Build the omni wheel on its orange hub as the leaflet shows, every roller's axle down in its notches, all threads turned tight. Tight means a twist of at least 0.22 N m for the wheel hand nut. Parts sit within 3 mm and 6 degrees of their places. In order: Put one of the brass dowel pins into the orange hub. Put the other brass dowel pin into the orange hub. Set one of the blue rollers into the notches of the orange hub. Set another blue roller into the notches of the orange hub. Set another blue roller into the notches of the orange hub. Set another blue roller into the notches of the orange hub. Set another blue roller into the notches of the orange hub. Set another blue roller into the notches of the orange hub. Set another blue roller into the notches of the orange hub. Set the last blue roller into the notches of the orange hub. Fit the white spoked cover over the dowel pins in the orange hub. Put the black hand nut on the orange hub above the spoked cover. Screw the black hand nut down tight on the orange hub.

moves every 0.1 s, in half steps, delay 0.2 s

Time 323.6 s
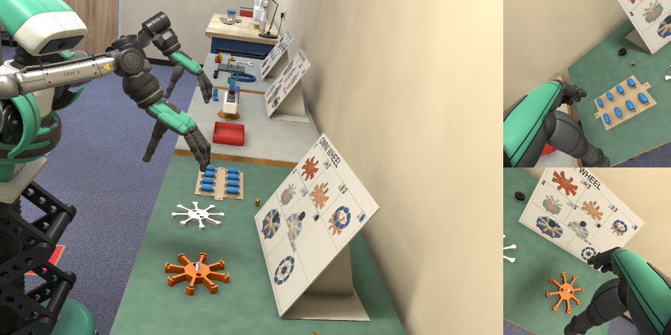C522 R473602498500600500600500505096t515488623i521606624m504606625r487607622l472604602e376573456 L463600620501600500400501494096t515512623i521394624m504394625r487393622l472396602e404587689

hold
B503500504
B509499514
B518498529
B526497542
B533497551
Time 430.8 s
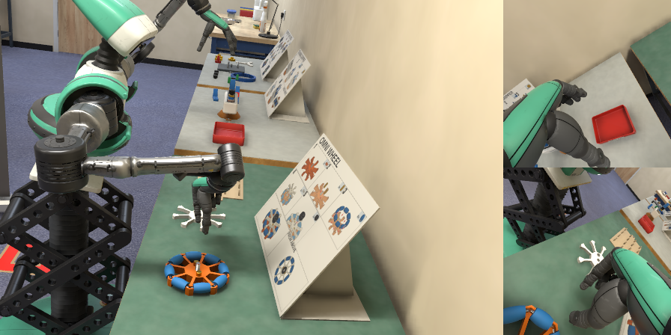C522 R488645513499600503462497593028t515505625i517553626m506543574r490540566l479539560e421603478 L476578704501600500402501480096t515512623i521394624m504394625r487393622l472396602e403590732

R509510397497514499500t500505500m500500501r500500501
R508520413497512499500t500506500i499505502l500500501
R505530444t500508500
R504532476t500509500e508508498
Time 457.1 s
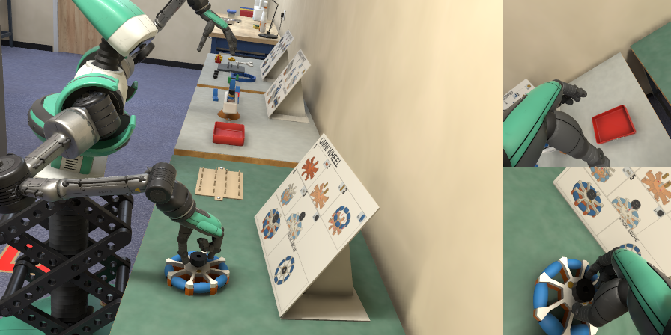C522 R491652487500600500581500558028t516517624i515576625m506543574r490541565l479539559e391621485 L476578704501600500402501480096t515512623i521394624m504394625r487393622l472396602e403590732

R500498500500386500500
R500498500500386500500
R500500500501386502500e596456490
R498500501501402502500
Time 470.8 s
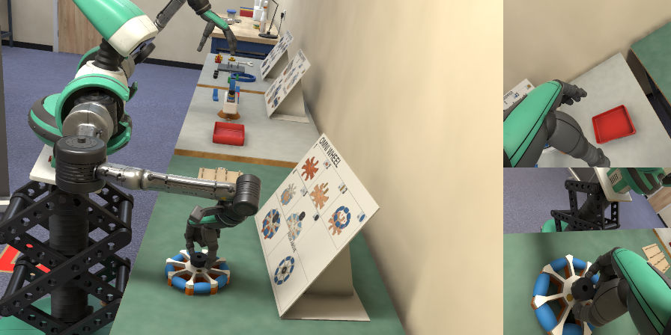C522 R491653487500600500434500575028t515517624i515576625m507544574r490540566l479539560e429603479 L476578704501600500402501480096t515512623i521394624m504394625r487393622l472396602e403590732

Rt501505500i500495500
R497498499t500505500
Rt500504500i500496500
R497500499500504500500t500503500i500501500
R500502500500508500500t500499500i500499500
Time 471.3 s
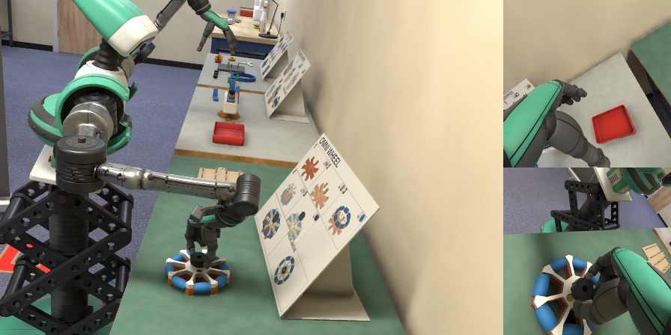C522 R491653487500600500434500575023t515521624i515573625m507544574r490540566l479539560e430603479 L476578704501600500402501480096t515512623i521394624m504394625r487393622l472396602e403590732

R500506500500520500500t501510498i501489498m500500499r500500499l500500499
R500508500500536500500t502521495i503478494m500500497r500500497l500500497
R500506500500566500500t503527492i504473491e456510493
R500506500500592500500m500500497r500500497l501500497 Le497496499
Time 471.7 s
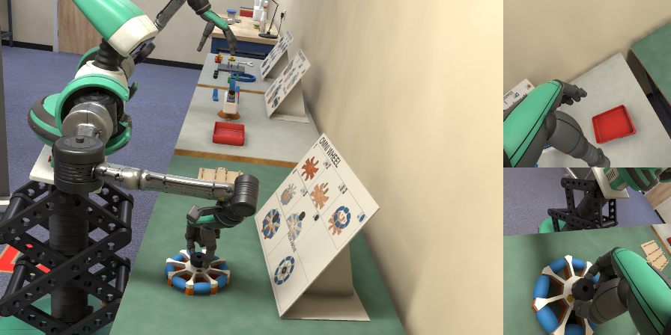C522 R491653487500600500439500579020t515522624i515571625m507544573r490540566l479539560e428603479 L476578704501600500402501480096t515512623i521394624m504394625r487393622l472396602e403590732

R500506500500606500500t503527492i503474491m500500497r500500497l501501497e417520495
R500506500500610500500m500500497r500500497
R500508500500610500500t504527491m500500497r500500497l500500498
R500508500500610500500m500500497r500500497l500500498
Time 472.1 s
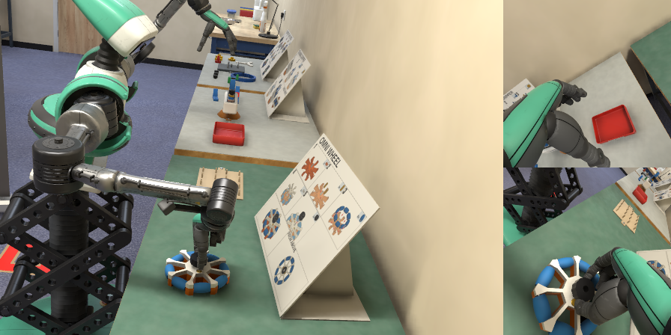C522 R491653487499600499490501599018t514523624i517569625m507544569r490540562l479539556e417604478 L476578704501600500402501480096t515512623i521394624m504394625r487393622l472396602e403590732

R500508500500610500500e401508521
R500508500500612500500t505527492m500500497r500501498l500501498e405500525
R500508500500612500500e415484527
R500508500499610498500e430466526
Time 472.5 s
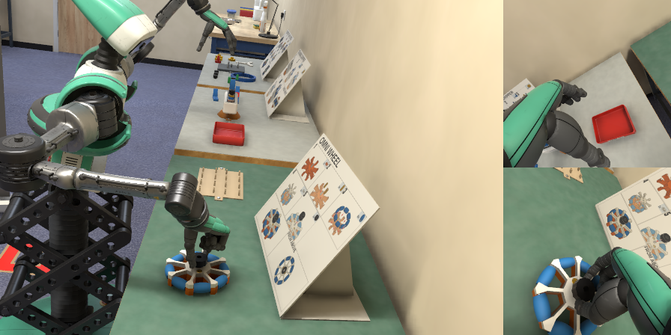C522 R491654487499600499561501580018t514523624i516569625m507544566r490540559l479540553e398606480 L476578704501600500402501480096t515512623i521394624m504394625r487393622l472396602e402590732

R500508500499604498500m500501499r499501499l500501499e448460521
R501508502500598500500e473460513
R501508502500596500500e489480505
R500508500500598500500r500501499e507496496
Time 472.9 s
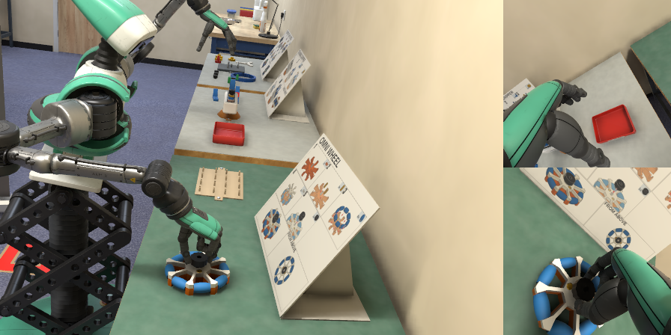C522 R491654487499600499599501517019t514523624i516569625m507544563r490541557l479541552e385601485 L476578704501600500402501480096t515512623i521394624m504394625r487393622l472396602e402590732

R500508500500602500500e529506486
R500508500498606501500t506528492r500502499e555504475
R500508500498610501500e583504470
R500508500498612501500e603506469
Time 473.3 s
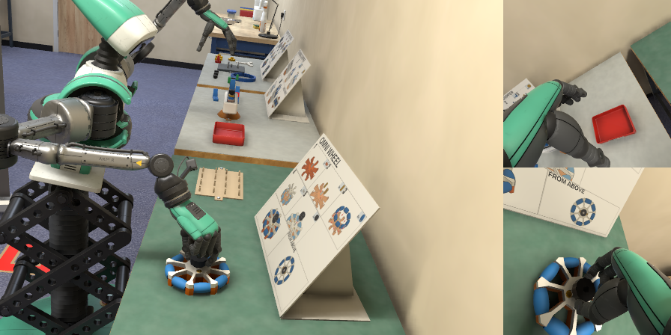C522 R491654487500600501588501452019t514523624i516569625m507545563r490542556l478541551e385599485 L476578704501600500402501480096t515512623i521394624m504394625r487393622l472396602e402590732

R500508500498588501500
R501506502499548503500
hold
R500508500499502503500
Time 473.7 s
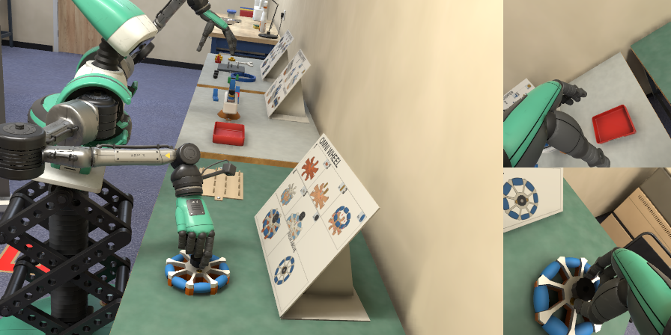C522 R491654487501600500535500407019t515523624i516569625m507545563r490543556l478541551e401600480 L476578704501600500402501480096t515512623i521394624m504394625r487393622l472396602e403590732

hold
hold
R500504500500496500500t504521494i502480494
R500500500500492500500t501507499i500493499
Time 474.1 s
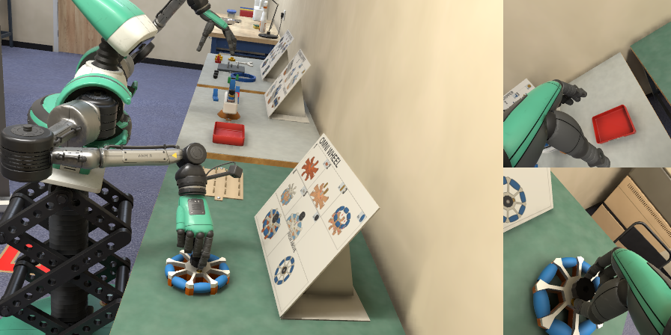C522 R491653487500600500529500404019t515524624i516569625m507545563r490543556l478541551e404600479 L476578704501600500402501480096t515512623i521394624m504394625r487393622l472396602e403590732

R500498500500480500500t500499500i500501500
R500496500501464502500t500499500
R501496502500434500500t500498500i501501500
R501496502500408500500t499498500i500501500e419500525
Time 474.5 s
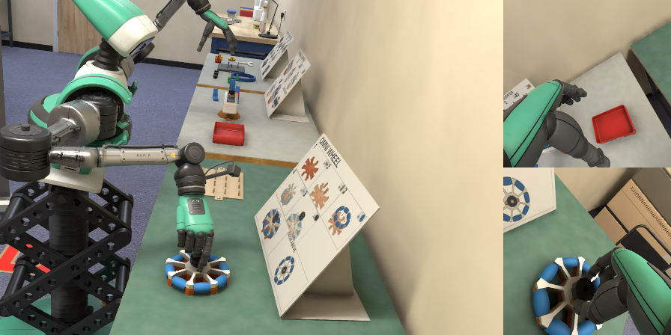C522 R491653487500600500535500406021t516522624i515571625m507545563r490543556l478541551e402600479 L476578704501600500402501480096t515512623i521394624m504394625r487393622l472396602e403590732

R500498500500394500500t499497500i500503500
R500498500502392499500e433502527
R500500500501394497500t500498500m500500501e454482521
R502498499503400496500t500498500m500499505r500499502l501498503
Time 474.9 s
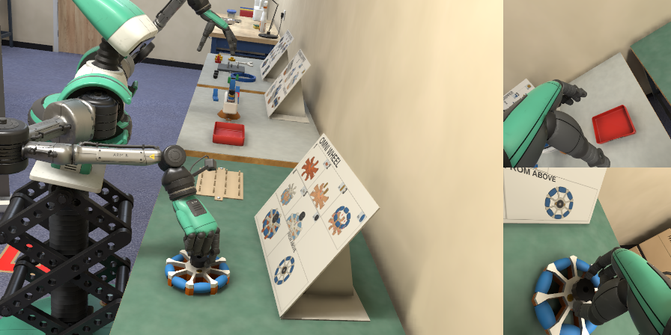C522 R491653487498600500579501439025t515520624i516573625m507545563r490543556l478541551e389599483 L476578704501600500402501480096t515512623i521394624m504394625r487393622l472396602e402590732

R501498497501404497500t500499500m500498507r500498506l500498505
R502498499501406497500i500501500m500499507r500499504l500499504
R500500500502402499500m500500506r500498506l500500502e534542483
R501498502502396499500r500499505l501500502
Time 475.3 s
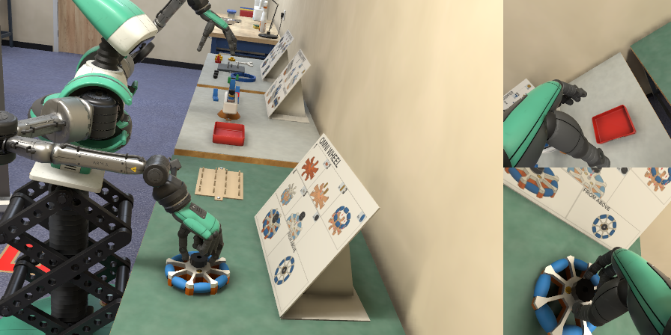C522 R491653487499600499600501504027t515517624i516575625m507544568r490542558l479540554e384598486 L476578704501600500402501480096t515512623i521394624m504394625r487393622l472396602e402590732

R501500502502392499500r500498503
R500500500503390501500r500500502l500500502
R500500500503390501500l500500502
R500498500501390502500m499500501
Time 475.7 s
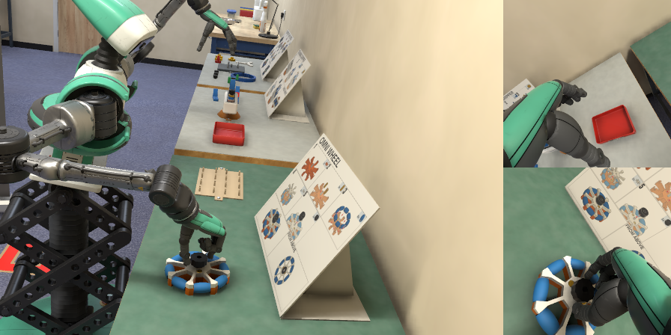C522 R491653487500600499574501567028t515517624i516576625m507544573r490540565l479539557e393604482 L476578704501600500402501480096t515512623i521394624m504394625r487393622l472396602e402590732

R500500500500390500500
R500500500498390501500l500500501
R500500500499390503500
R500500500499390503500
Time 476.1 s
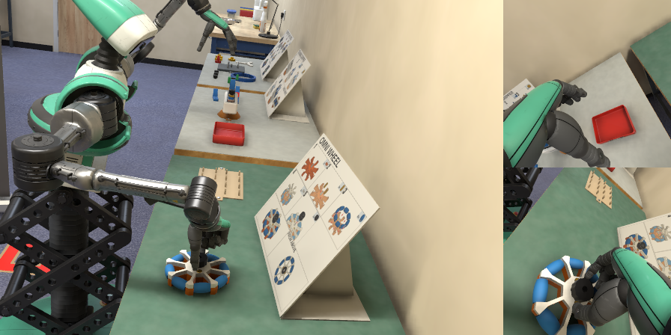C522 R491653487501600500508500600028t515517624i516576625m506544574r490540566l478539559e412604478 L476578704501600500402501480096t515512623i521394624m504394625r487393622l472396602e402590732

R497500499499410503500
R497500499499448503500
hold
R500500500498498501500
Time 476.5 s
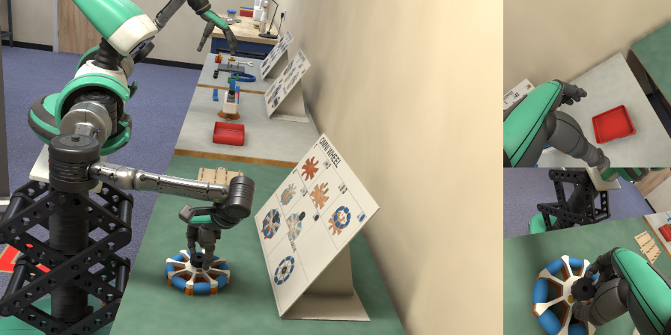C522 R491653487500600501440500580028t515517624i516576625m506544574r490540566l478539559e428602479 L476578704501600500402501480096t515512623i521394624m504394625r487393622l472396602e402590732

R500500500
Rt500502500i500499500
R500498500t500505500i500496500
hold
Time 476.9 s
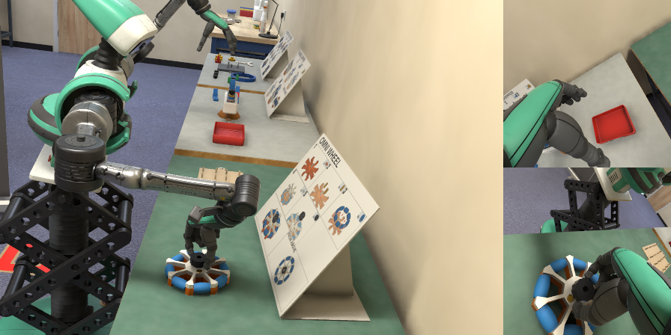C522 R491653487500600500434500575028t515517624i516576625m506544574r490540566l478539559e429602479 L476578704501600500402501480096t515512623i521394624m504394625r487393622l472396602e402590732

Rt499504500i499496500
Rt500504500i499496500
R500502500500502500500t500499500
R500504500500508500500t501508499i501493499m500500499
R500506500500520500500t501519495i502482495m501500497r500500497l501500498
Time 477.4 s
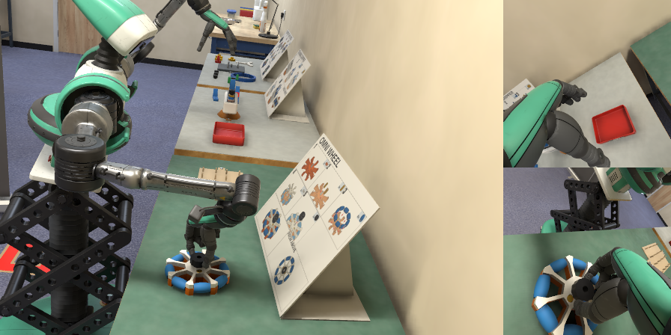C522 R491653487500600500435500576021t515522624i515572625m506544574r490540566l478539559e429602479 L476578704501600500402501480096t515512623i521394624m504394625r487393622l472396602e402590732

R500506500500534500500t503529491i504473491e478506496
R500508500500562500500t503527491m500500497r500500497l501501497
R501508502500590500500t503528491i503474491m500500497r500500497e436514492
R500508500500606500500m500500497l501500498
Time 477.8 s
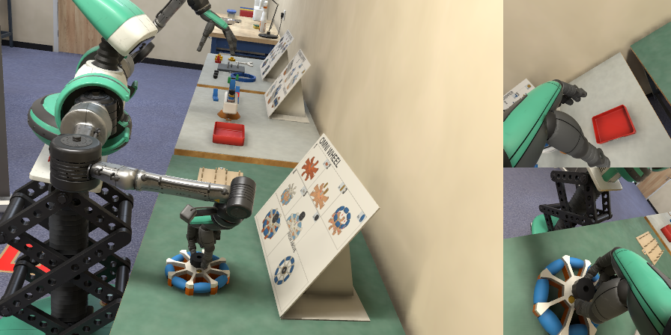C522 R491654487500600500448500586018t515524624i516570625m507544571r490540563l479539558e427602479 L476578704501600500402501480096t515512623i521394624m504394625r487393622l472396602e402590732

R500508500500610500500m500500497r500500497l500500498
R500508500500610500500
R503510501500610500500t503528491m500500497r500501497l500500498e402510513
R503510501500610500500
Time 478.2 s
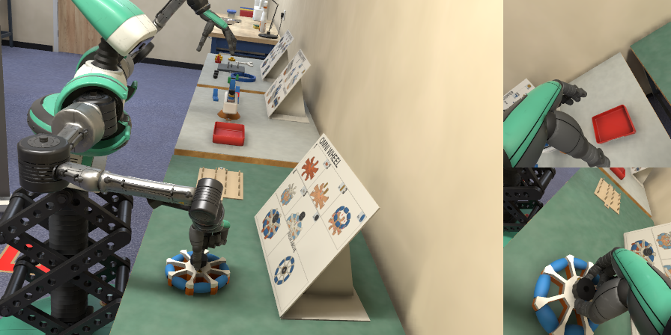C522 R491654487499600499517501599018t515524624i514570625m506544568r490540560l479540555e413604478 L476578704501600500402501480096t515512623i521394624m504394625r487393622l472396602e402590732

R503508501500610500500m500500497r500501498l500501498
R500508500500610500500e417478526
R500510500499608498500e430464526
R500510500499604498500m500501499r499501499l500501499e451454522
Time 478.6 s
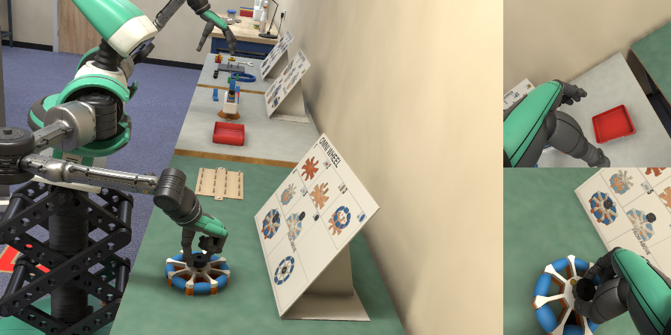C522 R491654487499600499580502560018t515523624i515569624m506544564r490541557l479541552e394604481 L476578704501600500402501480096t515512623i521394624m504394625r487393622l472396602e403590732

R500508500499596498500e472450516
R502510499500592500500e487474506
R502510499500594500500e505494497
R500510500500598500500e523504488
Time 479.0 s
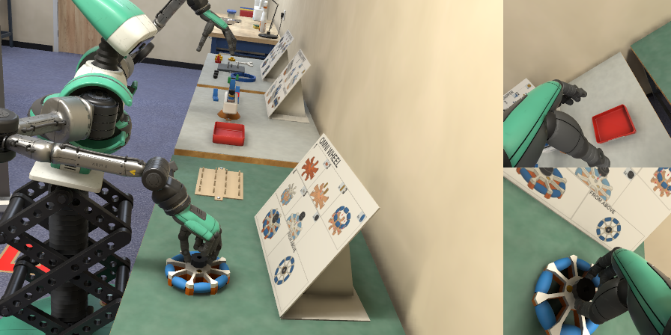C522 R491654487499600499600501496018t514524624i514569624m506545563r490542556l478542551e384596486 L476578704501600500402501480096t515512623i521394624m504394625r487393622l472396602e402590732

R500510500500602500500e546506479
R499510498498606501500e571510471
R499510498498610501500e594512469
R499508498498598501500e597512474
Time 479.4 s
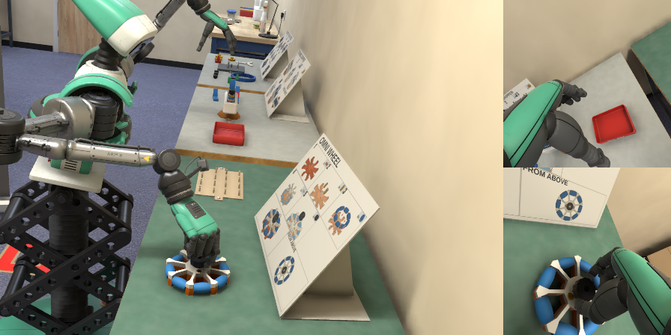C522 R491654487500600500575500434018t514524624i514570624m506545563r490542556l478542551e388596484 L476578704501600500402501480096t515512623i521394624m504394625r487393622l472396602e402590732

R499508498498560501500
R499508498499524503500
hold
hold
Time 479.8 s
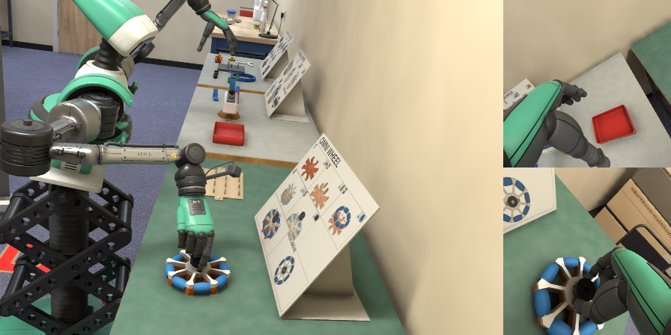C522 R492654487501600500531499405018t514524624i514570624m506545563r490542556l478542551e403598479 L476578704501600500402501480096t515512623i521394624m504394625r487393622l472396602e402590732

R499506498500496500500t503525492i504477493r500501499
R499502498500492500500t501512498i502489498
R500498500498480501500t499500500i500501500r500499500
R500496500499464503500t499499500r500499501
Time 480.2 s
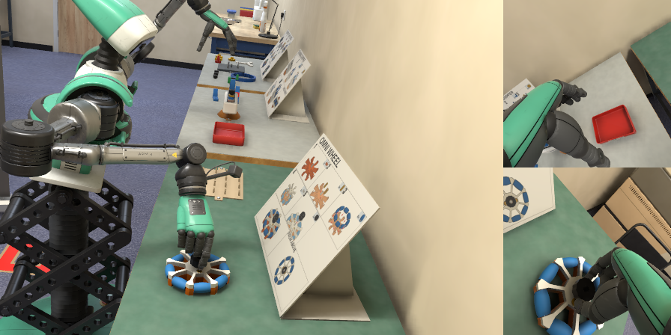C522 R491654487500600500531500405019t515524624i515570624m506545563r490543556l478542551e404598479 L476578704501600500402501480096t515512623i521394624m504394625r487393622l472396602e402590732

R500498500501434502500t499499500i500501500
R500498500502410499500t499498500i500501500e414494525
R498498501502394499500t500497500i500503500
R500498500501392497500i500503500
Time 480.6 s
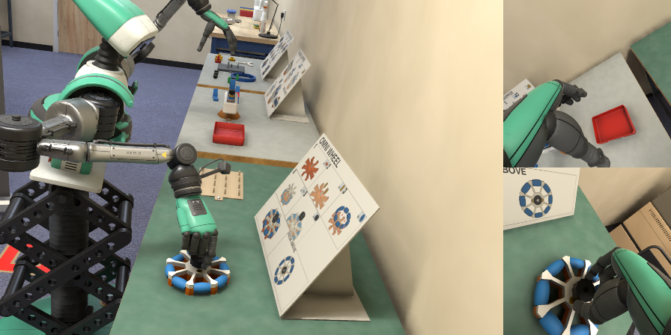C522 R492653487499600500560501420023t515521624i514572625m506545563r490542557l478542551e397596481 L476578704501600500402501480096t515512623i521394624m504394625r487393622l472396602e402590732

R500500500501398497500e462464521
R502498499501408497500t500498500m500499503r500500502l500499502e487458513
R502498499501412497500m500500506r500498503
R502498499501412497500t500499500m500500506r500499506l501498505
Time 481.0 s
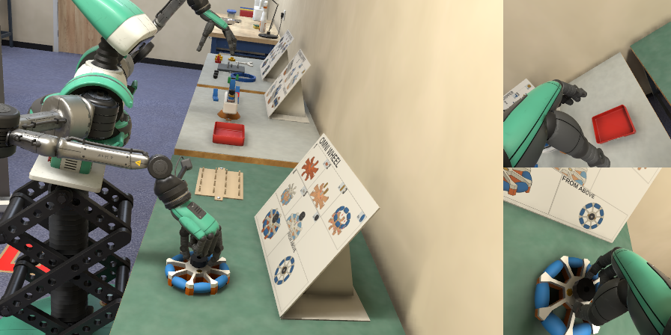C522 R491653487499600499598501479027t515518624i514575625m506545563r490542557l478542551e384593486 L476578704501600500402501480096t515512623i521394624m504394625r487393622l472396602e402590732

R502498499502408499500m500500506r500499504l500499503
R500498500502400499500i500501501m500499505l500500503
R500500500502394499500r500500502l500500502e567550473
R501500502502392499500m500500502r500500502
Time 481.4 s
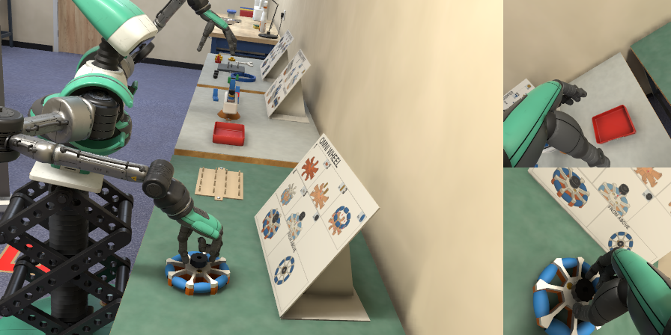C522 R491653487499600499592501539027t515517624i514575625m506544571r490540562l478540556e387595485 L476578704501600500402501480096t515512623i521394624m504394625r487393622l472396602e402590732

R501500502501392502500r500500502l501500502
R500500500501390502500r500500502
R500500500501390502500m500500501l501500501
R500500500501390502500l500499501
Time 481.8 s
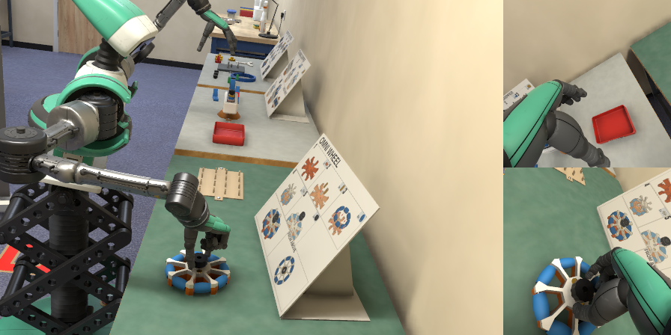C522 R491653487500600499542501591028t515517624i514576626m506543574r490540565l478540558e401602480 L476578704501600500402501480096t515512623i521394624m504394625r487393622l472396602e403590732

R500500500498392501500
R499500498498392501500
R497500499497400504500
R497500499497436504500
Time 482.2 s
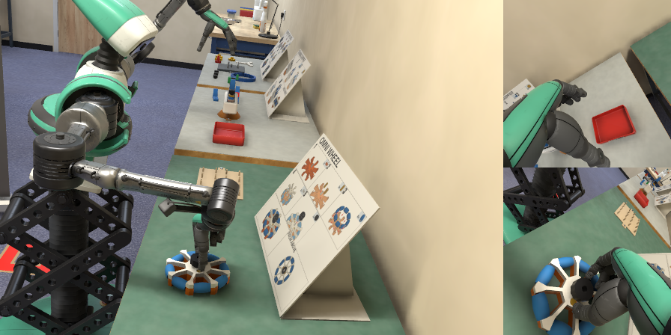C522 R492653487501600500469500595028t515517624i514576626m507543574r490540566l478539560e420602478 L476578704501600500402501480096t515512623i521394624m504394625r487393622l472396602e403590732

hold
R499500498
hold
Rt500501500i500498500
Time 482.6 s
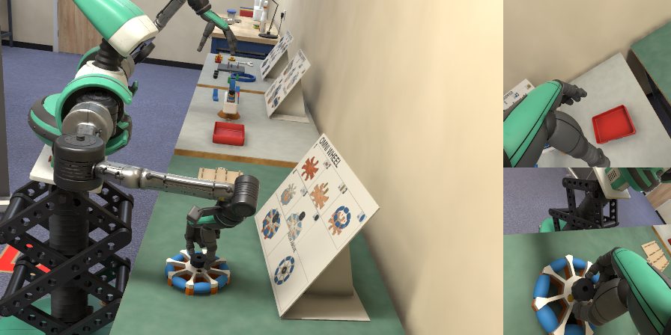C522 R491653487500600500436500577028t515517624i514576626m507543574r490540566l478539560e429602479 L476578704501600500402501480096t515512623i521394624m504394625r487393622l472396602e403590732

R500500500500500500500t500505500i500494500
Ri500494500
R500498500t500505500i500493500
Rt500504500i500498500
R500500500500502500500t501500500i500496499
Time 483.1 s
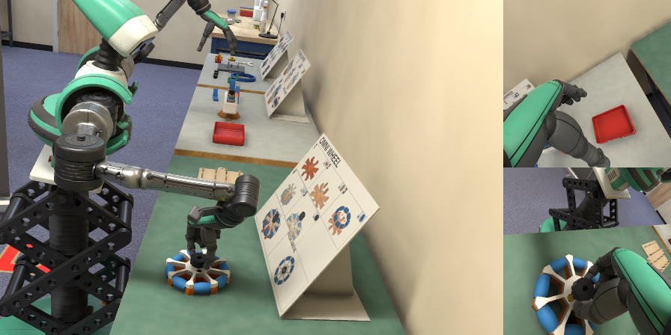C522 R491653487500600500436500577022t515521624i514573626m507543574r490540566l478539560e429602479 L476578704501600500402501480096t515512623i521394624m504394625r487393622l472396602e403590732

R500502500500506500500t501510498i502485497m500500499r500500499l501500499
R500504500500516500500t502521494i504475492m500500497r500500497l501500497
R500506500500528500500t503529491i505470489
R500508500500552500500m500500497r500500497l501500497
